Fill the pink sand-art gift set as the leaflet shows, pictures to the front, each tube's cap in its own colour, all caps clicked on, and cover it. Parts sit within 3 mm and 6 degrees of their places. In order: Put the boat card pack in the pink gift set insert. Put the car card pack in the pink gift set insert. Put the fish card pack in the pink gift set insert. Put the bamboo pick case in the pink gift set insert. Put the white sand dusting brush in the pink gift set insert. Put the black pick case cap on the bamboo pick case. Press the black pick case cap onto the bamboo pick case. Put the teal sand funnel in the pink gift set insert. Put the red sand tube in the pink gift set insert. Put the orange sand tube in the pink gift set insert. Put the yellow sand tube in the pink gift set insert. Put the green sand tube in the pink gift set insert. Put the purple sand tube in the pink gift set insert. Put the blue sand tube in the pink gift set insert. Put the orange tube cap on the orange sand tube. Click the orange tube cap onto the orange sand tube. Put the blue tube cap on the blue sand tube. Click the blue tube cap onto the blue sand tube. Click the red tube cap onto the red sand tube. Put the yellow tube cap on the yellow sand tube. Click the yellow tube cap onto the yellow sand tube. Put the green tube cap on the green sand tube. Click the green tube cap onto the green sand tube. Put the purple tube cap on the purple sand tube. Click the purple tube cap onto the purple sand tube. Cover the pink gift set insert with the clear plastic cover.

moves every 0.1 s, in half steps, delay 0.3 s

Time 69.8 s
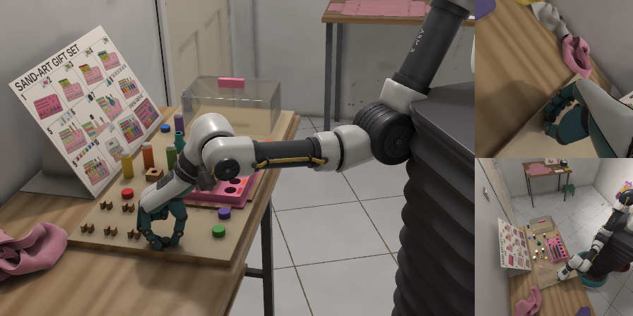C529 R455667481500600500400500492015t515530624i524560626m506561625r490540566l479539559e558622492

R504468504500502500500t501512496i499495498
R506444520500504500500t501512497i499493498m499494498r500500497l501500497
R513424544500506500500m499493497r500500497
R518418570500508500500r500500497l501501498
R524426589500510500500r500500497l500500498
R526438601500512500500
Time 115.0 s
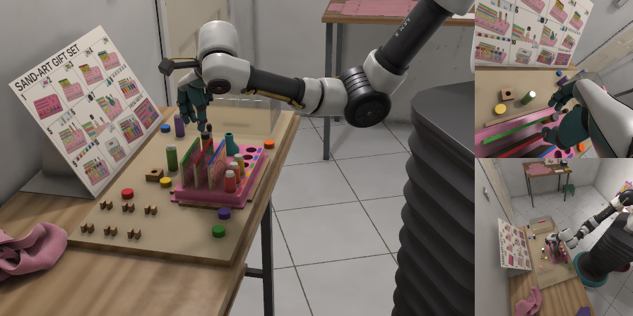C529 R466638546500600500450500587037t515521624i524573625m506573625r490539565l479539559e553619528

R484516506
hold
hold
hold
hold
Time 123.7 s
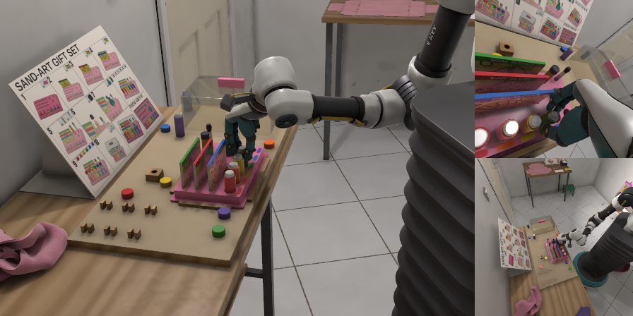C529 R493655543500600500444500583022t515527624i524564626m507563626r490542556l478541551e584627534

R500446496r500499504l500500503
R500472498r500500502l500500502
R500486498r500500502
hold
Rl501500501
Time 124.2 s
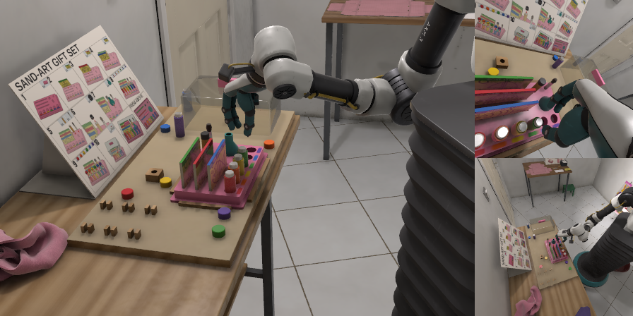C529 R493639543500600500444500583030t515524624i524569626m507569626r490540564l478540557e578625538

hold
B499499500
B498497502
B495495505
B493492507
B490489509
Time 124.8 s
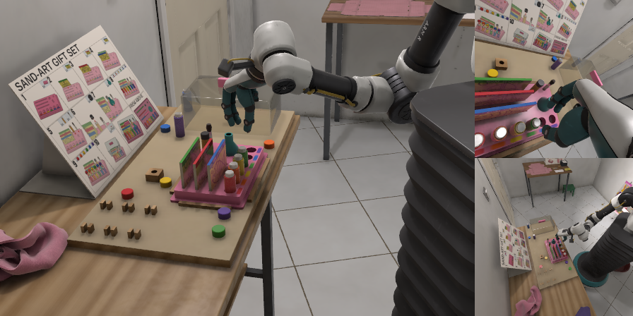C529 R493638543500600500444500583029t515525624i524569626m507569626r490540566l479539559e578624539

B487486511
B485483513
B483480515
B481478518
B479476520
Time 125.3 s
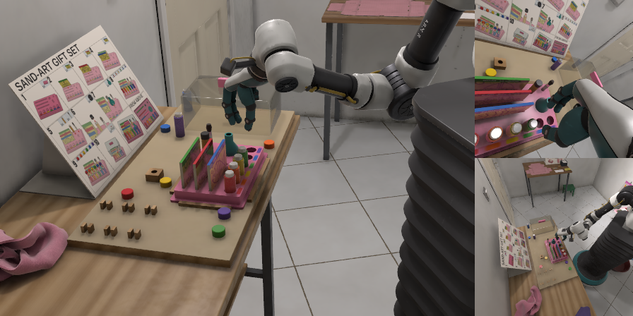C529 R494638545500600500442500581029t515525624i524569626m507569626r490540566l479539559e579624544

B477474521
B476472522
B474470523
B473468525
B472467526
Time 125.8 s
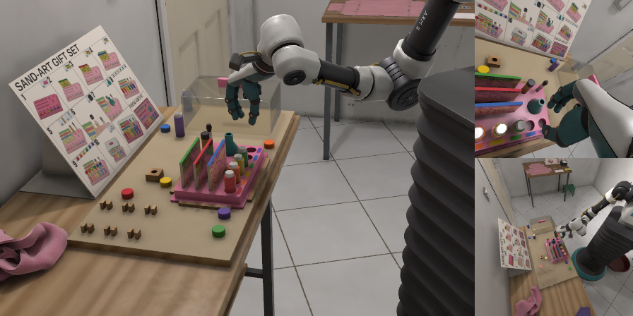C529 R496638552500600500436500577029t515525624i524569626m507569626r490540566l479539559e581624556

B471466527
B470466527
B469464528
B470464528
R500498496 B469464529
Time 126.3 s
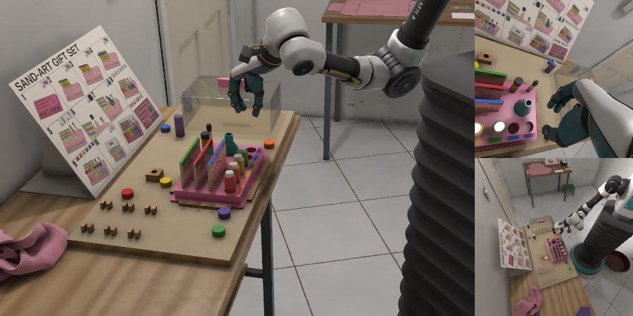C529 R497638562500600500429500571029t515525624i524569626m507569626r490540566l479539559e581624574

B470465528
B470464528
B470465528
B470466527
B471467526
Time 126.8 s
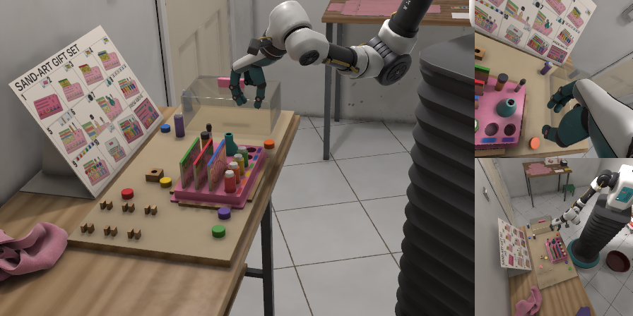C529 R498638572500600500423500564029t515525624i524569626m507569626r490540566l479539559e581624594

B473468525
B475470524
B476472523
B477474521
B479476519
